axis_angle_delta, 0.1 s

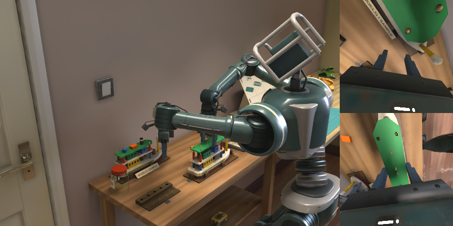R 355 85 140, 0 -1 -100, -100 1 0, 51. L 532 184 71, 0 0 -100, 66 -75 0, 47. Base. Camera -479 1213 817, 64 -68 -36, -73 -68 -2

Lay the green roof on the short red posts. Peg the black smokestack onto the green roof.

right position: 0.0 0.0 -0.2; rotation: 0.78 -0.61 0.11 0.1; gripper: 4.1
left position: 0.0 0.0 0.0; rotation: -0.02 -0.62 -0.78 0.1
base: 0.0 0.0 0.0
